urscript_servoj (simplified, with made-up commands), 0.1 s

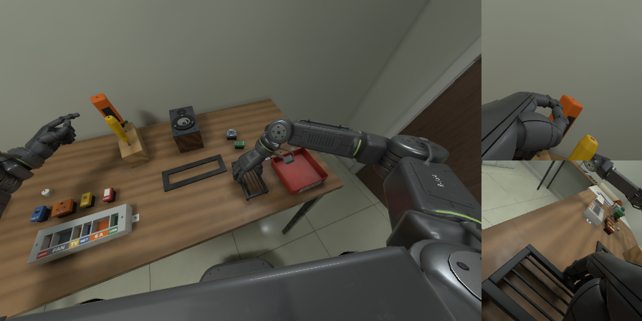R joints 67 47 -82 108 101 -61 -51, 417 -87 29, -1 -1 -100, -23 97 -1, 74, tips 13 -3 105, 17 83 105, 3 83 105, -11 83 102, -24 79 90. L joints 4 62 4 87 139 -36 0, 555 407 194, 39 -91 -17, -92 -36 -16, 0, tips 27 -66 79, 24 -93 102, 5 -34 54, -8 -32 49, -19 -32 46. Torso joints 660. Base. Camera 126 -10 522, 59 -9 -80, -15 -99 0
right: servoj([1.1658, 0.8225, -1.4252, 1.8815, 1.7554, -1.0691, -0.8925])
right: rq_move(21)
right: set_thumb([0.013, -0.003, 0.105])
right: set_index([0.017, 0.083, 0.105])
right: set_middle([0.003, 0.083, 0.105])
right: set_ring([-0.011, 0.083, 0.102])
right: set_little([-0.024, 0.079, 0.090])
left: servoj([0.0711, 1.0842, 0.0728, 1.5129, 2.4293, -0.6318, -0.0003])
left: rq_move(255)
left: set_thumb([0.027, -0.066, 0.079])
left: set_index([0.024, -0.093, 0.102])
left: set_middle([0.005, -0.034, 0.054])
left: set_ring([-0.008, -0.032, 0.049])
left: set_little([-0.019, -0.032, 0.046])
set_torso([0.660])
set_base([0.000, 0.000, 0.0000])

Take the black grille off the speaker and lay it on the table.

right: servoj([1.1659, 0.8218, -1.4257, 1.8803, 1.7555, -1.0699, -0.8926])
right: rq_move(68)
right: set_thumb([0.014, 0.050, 0.095])
right: set_index([0.017, 0.052, 0.106])
right: set_middle([0.003, 0.067, 0.104])
right: set_ring([-0.011, 0.072, 0.103])
right: set_little([-0.024, 0.080, 0.090])
left: servoj([0.3565, 0.9364, -0.0854, 1.2613, 2.3845, -0.6362, -0.0161])
left: set_thumb([0.028, -0.066, 0.079])
left: set_index([0.024, -0.092, 0.101])
left: set_middle([0.005, -0.034, 0.055])
left: set_ring([-0.008, -0.031, 0.050])
set_base([0.000, 0.000, -0.0004])
